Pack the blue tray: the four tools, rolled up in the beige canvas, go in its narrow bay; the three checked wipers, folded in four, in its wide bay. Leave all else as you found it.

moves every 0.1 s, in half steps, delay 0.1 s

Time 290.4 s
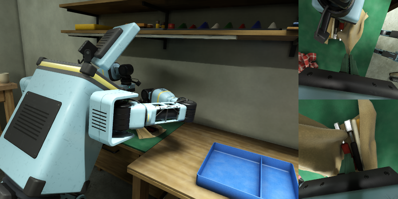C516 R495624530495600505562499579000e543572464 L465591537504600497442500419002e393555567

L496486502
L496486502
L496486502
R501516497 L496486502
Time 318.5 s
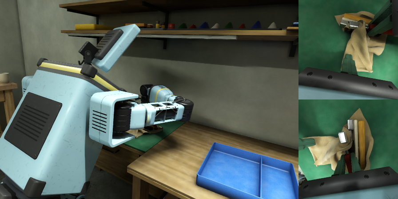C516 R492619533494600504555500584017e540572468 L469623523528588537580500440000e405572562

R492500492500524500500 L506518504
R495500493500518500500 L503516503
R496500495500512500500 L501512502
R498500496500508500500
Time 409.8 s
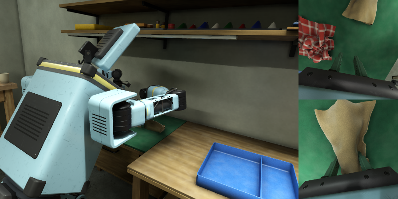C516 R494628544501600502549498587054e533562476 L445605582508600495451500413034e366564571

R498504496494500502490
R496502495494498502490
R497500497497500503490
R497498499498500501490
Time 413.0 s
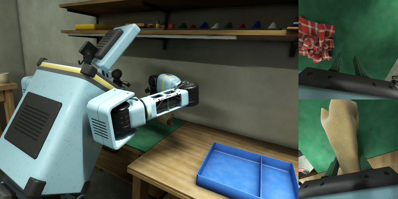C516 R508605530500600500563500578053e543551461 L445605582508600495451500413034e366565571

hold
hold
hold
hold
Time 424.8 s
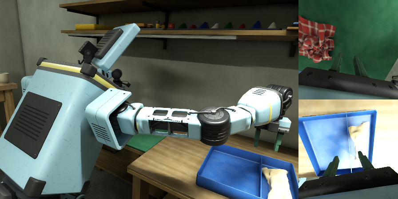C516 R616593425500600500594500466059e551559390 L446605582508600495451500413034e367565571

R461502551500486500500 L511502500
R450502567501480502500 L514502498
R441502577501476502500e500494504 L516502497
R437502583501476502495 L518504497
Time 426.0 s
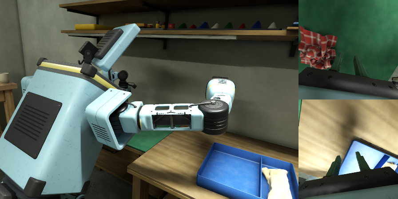C516 R576594476500600499598500518046e554554404 L457606580508600495451500413034e378564571

R432506585501474502500e507488562 L518504497
R435508582501476502500e504488566 L518502497
R433510583503476501500e501488569 L520502496502500499500
R433512583503476501496e498492568 L520504496
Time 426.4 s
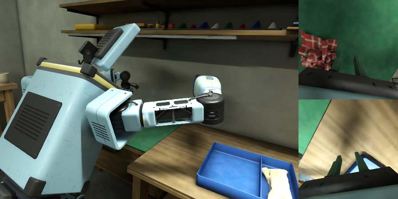C516 R561596495499600500593501537041e555552419 L461607579508600496451500413034e382564570

R433514583504476500500e495490570 L521502498502502499500
R432516581504478500500 L519504499502504499497
R429516580504478500500 L520504496
R431516579504476500497 L521502498502502499500
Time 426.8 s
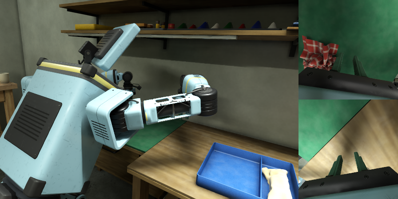C516 R546599513499600502585500553037e553550435 L466608578508600497449501414031e386564569

R429518580504476500500e479498578 L521502498504502498500
R429518580504478500500e474498578 L520504496504502498500
R429518580504478500500e471504575 L518502497502502499500
R431520579504478500496e465506578 L520502496502504499497
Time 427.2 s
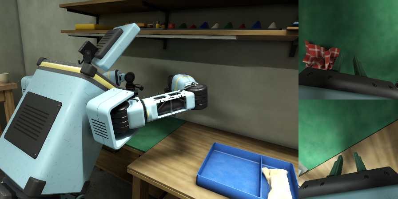C516 R530604531498600504574498567034e547551453 L470608578509600499448503415031e390564568

R435518573504478498500 L518504497503502501497
R438514570504480498500 L519502499502502499500
R448514561504482500500 L514502498502502499500
R453514554503484501500 L512502497502502499500
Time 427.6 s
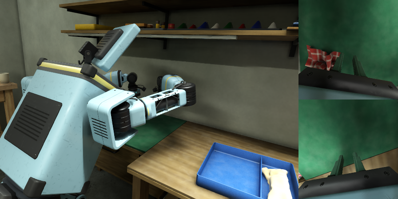C516 R516607546498600506563496578030e539553468 L474609577509600500446504416028e393564567

R460510545502488499500 L512502497
R465508536502490499500e471498534 L511502500
R475506528503492501500 L508502499
R483504520503494501500 L506500498502502499500
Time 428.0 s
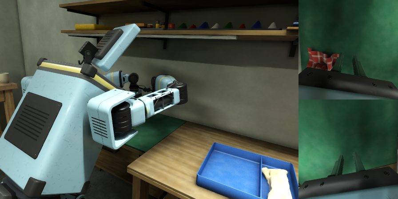C516 R508609554497600507556496583030e532554476 L476610577509600500446505416028e396565567

R491502510502496499500
hold
R500500500
hold
hold
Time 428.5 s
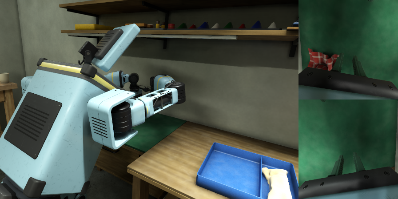C516 R507610556497600508554495584030e531554477 L476609577509600501445506417028e396564567

B501503501
B502509503
B503516505
B504523506
B505528508
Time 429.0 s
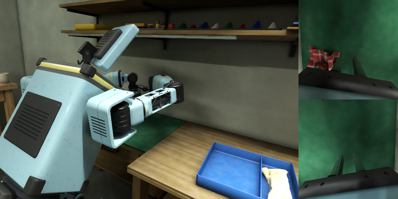C516 R503610560497600508554495584030e526554483 L472609581509600501446506416028e389564571

B505530509
B505532509
B506533509
B506533510
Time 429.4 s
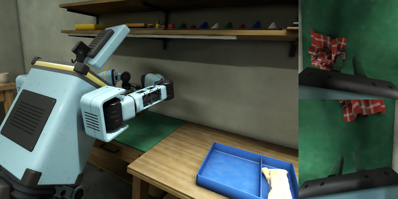C516 R489610572497600508551495586030e514554496 L457609592509600501448506415028e375564580

B506532510
B505528508
L502500499 B504524507
B503519506
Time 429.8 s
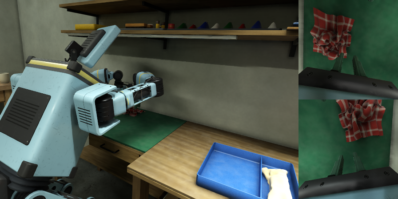C516 R475610584497600508549495587030e503554508 L443610603509600501451506413028e361564588

B502513504
B501506502
hold
hold
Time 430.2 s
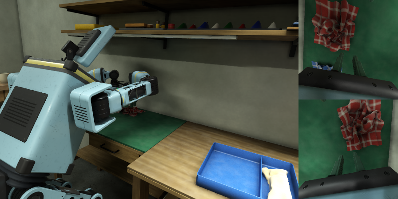C516 R469610588497600508548495588030e500554511 L437610606509600501452506413028e358565590

hold
hold
hold
hold
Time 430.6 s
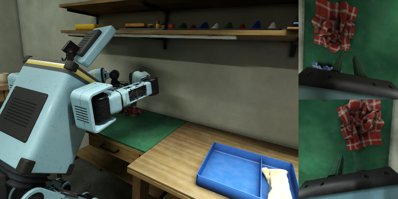C516 R470610588497600508548495588030e500554511 L438610606509600502452506413028e358565590

R500502500 L500502500
R501514502499504498500 L502514504501498502500
R504528505498506494500 L502528506502494506500
R505536507498508494500 L503536507505492507500
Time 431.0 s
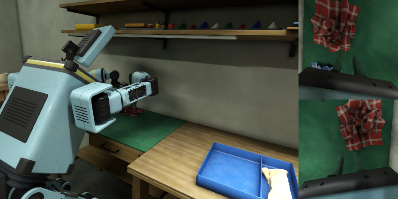C516 R470613588498600507550495586030e499556512 L438613607507600502453506412028e359566590

R505540507498510494500 L504540509505494507500
R504540505498510494500 L504542509502494506500
R504542505498506494500 L502542506502494504500
R502538504 L502538504
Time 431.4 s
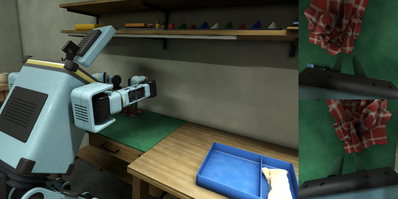C516 R471622589503600505555494583030e497560515 L439622608503600505458506410028e362570589

R500534500 L501532502
R500526500e501506497 L500526500
R500520500 L500520500
L500510500
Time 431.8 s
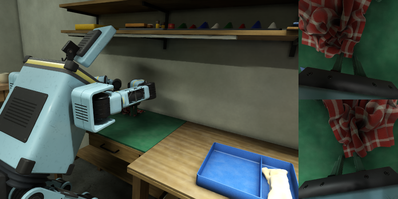C516 R471628590503600505555494583030e496562515 L439628609503600505458506410028e362573588

R500502500 L500504500
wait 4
R500502500
R500504500 L500502500
R500506500 L500504500
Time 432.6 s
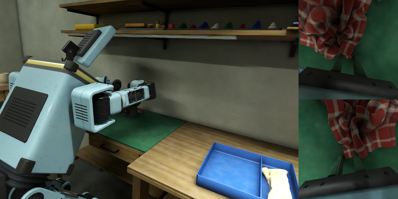C516 R471629590503600505555494583030e496563515 L439628609503600505458506410028e362573588

hold
R500504500 L500502500
R501506502500502500491 L500502500501500502493
R503506503 L501502502
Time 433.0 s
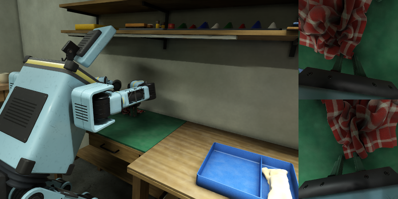C516 R471629590503600505556494583030e496563515 L439629609503600505458506410028e363574588

R505504507502500499487 L502502506500500500488
R506504508 L503502507
R506504508500500500494 L505504507500500500494
R508504508 L503504507
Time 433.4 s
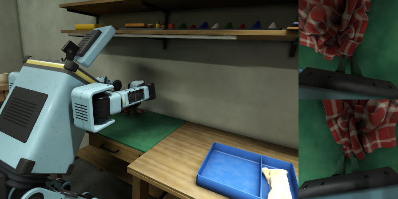C516 R472629590503600505556494583010e496564516 L439629610502600506458506410010e363574588

R507504506499500498495 L504506509500500500495
R505504507 L504506509
R505504507 L504508509
R505506507 L503510503
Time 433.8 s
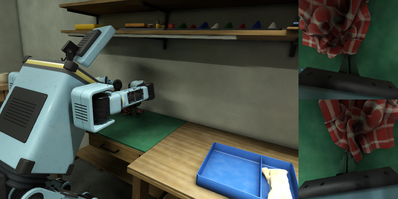C516 R472629591503600505556494583002e495564516 L440628611503600506458506409002e364573588

L503508501
hold
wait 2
R504490494502498504500 L497494493497502497500
R506472482501496508500 L493478483493506494500
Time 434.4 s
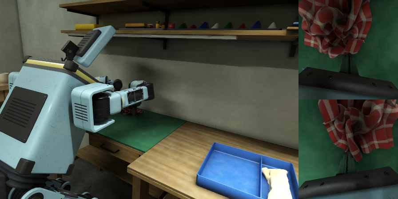C516 R473629592503600505555495583002e496564516 L440628611503600506458506410002e364573588

R503450471501492513500 L487456475491508493500
R501438461502490514500 L484440463488508492500
R502434454503490516500e547470452 L483438455486506488500
R504436448505492517500 L483438451487504486500
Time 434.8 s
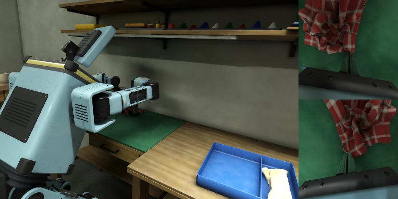C516 R474618584493600506550498586002e505558507 L437618604509600498453502412002e356570590

R505438444508494518500 L485440448489500485500
R503442440508496518500 L485442443489496485500
R503440440508496518500 L487440443489496483500
R503440440508496518500 L487440443490496482500e459486506
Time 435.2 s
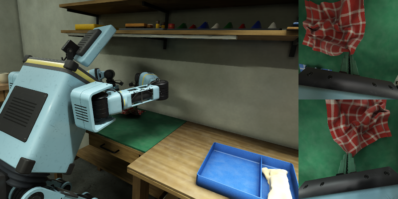C516 R475604572480597512547499588002e516555492 L434604593521597490454501411002e346568592

R503440440508496518500e533490434 L486442441491496484500
R503442440505496517500e530488433 L488442440489496485500e479490502
R502440438508494518500e526492433 L488442440489496483500e472490501
R502444438508494518500e524500433 L485446439490496482500
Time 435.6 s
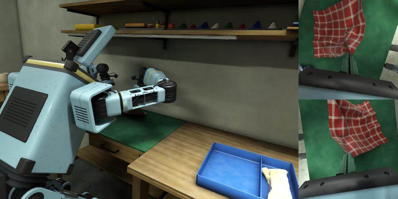C516 R475591558467593517544499590002e524554477 L431591579533593484457500410002e339565593

R500444439507496517500e519500438 L486444436492496482500
R498448438505496517500e516502439 L487446434491496484500
R498448438506494519500e513502438 L487446434491496484500
R498448438506494519500e511502434 L487448434493496483500
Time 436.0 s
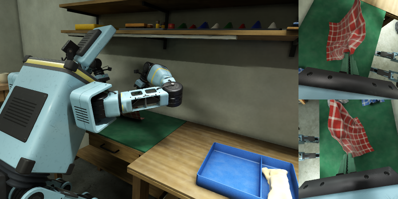C516 R475579544454587521541500591002e527554462 L427579565546587480460500408002e333563593

R496446439508494518500 L487446434492496482500
R496450443507494517500 L488448436490496482500
R494454450504494516500 L487454445492496486500
R494456459504494514500 L487458453495496487500
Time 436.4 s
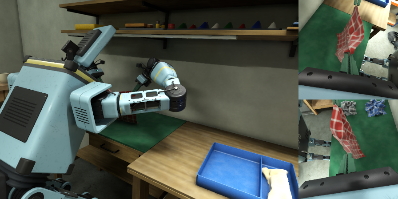C516 R475567531443579524537499593002e529555450 L424567551558578478463500407002e331559593

R494460470503496512500 L488462462495496489500
R493466479502496510500 L488466471496496491500
R494474485503496507500 L491472480497496493500
R494480492 L495482487
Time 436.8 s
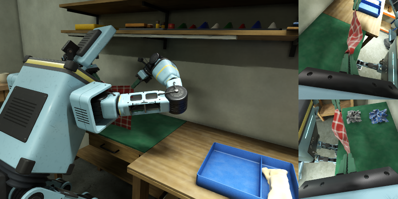C516 R473559525436573523534500594002e528555446 L422559543565573477466501406002e329556592

R497488497501498502500 L498490494499500498500
hold
L498500501
hold
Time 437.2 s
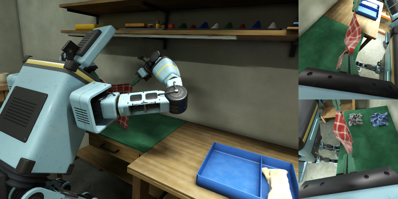C516 R472557524435572523533500594002e528554446 L421557541566572477467500406002e329555592

L500500500
hold
hold
hold
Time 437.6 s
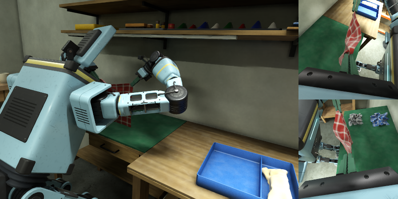C516 R473557524434572523533500594002e528554446 L421557541566572477467500406002e329555592

hold
hold
hold
hold
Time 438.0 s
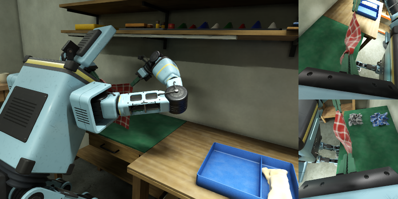C516 R472557524435572523533500594002e528554446 L421557541566572477467500406002e329555592

hold
hold
hold
hold
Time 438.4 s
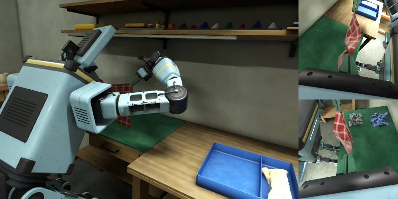C516 R472557524435572523533500594002e528554446 L421557541566572477467500406002e329555592

hold
hold
hold
hold
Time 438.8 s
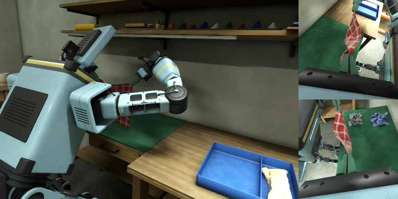C516 R472557524435572523533500594002e528554446 L421557541566572477467500406002e329555592

hold
hold
hold
hold
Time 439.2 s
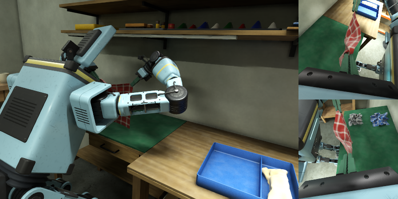C516 R472557524435572523533500594002e528554446 L421557541566572477467500406002e329555592

hold
hold
hold
hold
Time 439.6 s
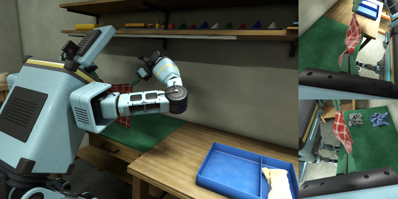C516 R472557524435572523533500594002e528554446 L421557541566572477467500406002e329555592

hold
hold
hold
hold
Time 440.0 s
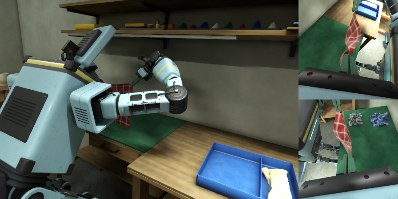C516 R472557524435572523533500594002e528554446 L421557541566572477467500406002e329555592

hold
hold
hold
hold
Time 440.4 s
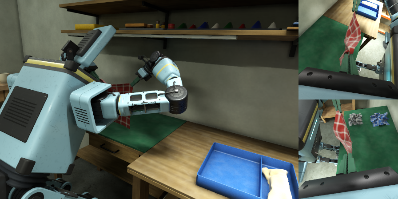C516 R472557524435572523533500594002e528554446 L421557541566572477467500406002e329555592

hold
hold
hold
hold
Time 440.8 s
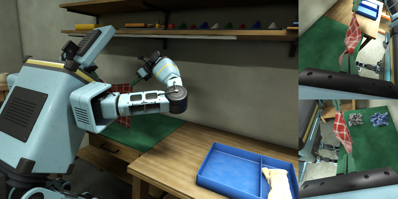C516 R472557524435572523533500594002e528554446 L421557541566572477467500406002e329555592

hold
hold
hold
hold
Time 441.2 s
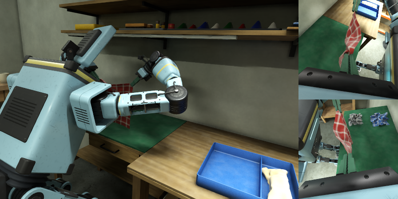C516 R472557524435572523533500594002e528554446 L421557541566572477467500406002e329555592

hold
R502500499 L498500501
R506500498 L494500502
R507500497 L491500504
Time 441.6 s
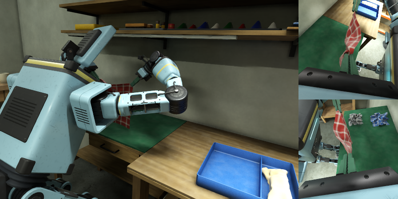C516 R473557524435572523533500594002e528554446 L421557542566572477467500406002e329556592

R509500496 L490500502
R509500496 L492500501
R509500496 L493500503
R507500497 L493500503
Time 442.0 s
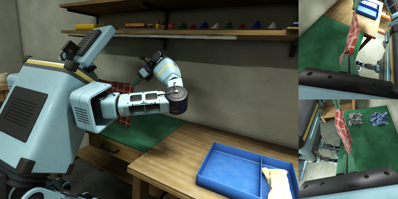C516 R475557523434572523533500594002e528555445 L419557542566572477467500406002e327556592

R507500497 L491500504
R509500496 L491500504
R510500498 L492500501
R508500499 L492500501
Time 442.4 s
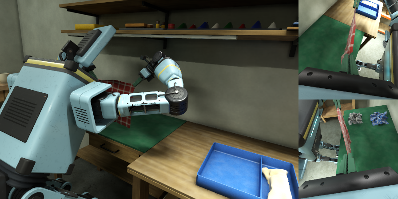C516 R477557523434572523533500594002e529555444 L417557543566572477467501406002e325557592

R509500496 L491500504
R500500500 L500500500
R496500502
hold
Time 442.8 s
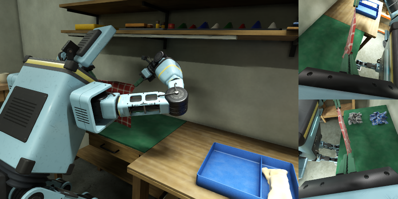C516 R477557523434572523533500594002e528555444 L416557543566572477467500406002e325557592

hold
hold
hold
hold
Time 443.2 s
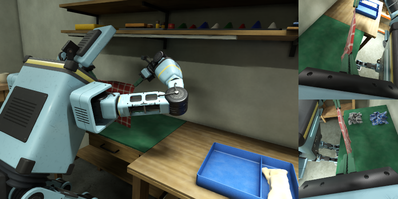C516 R477557523434572523533500594002e529555444 L416557543566572477467500406002e324557592

hold
hold
hold
hold
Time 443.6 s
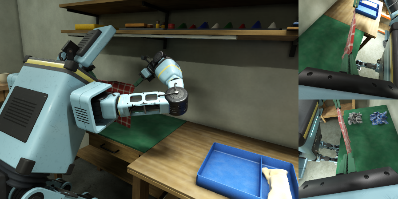C516 R477557523434572523533500594002e528555444 L416557543566572477467500406002e324557592

hold
hold
hold
hold
hold
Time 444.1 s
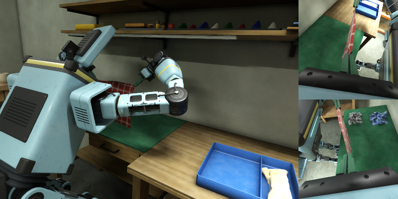C516 R477557523434572523533500594002e529555444 L416557543566572477467500406002e324557592

hold
hold
hold
hold
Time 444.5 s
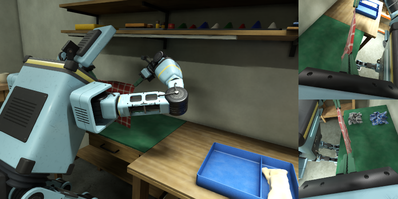C516 R477557523434572523533500594002e529555444 L416557543566572477467500406002e324557592

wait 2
R510508513501500502500 L510506513499498498500
R520516526500500504500 L522512527498498496500
R526522535 L529520538497500497500
R527526538 L528524540
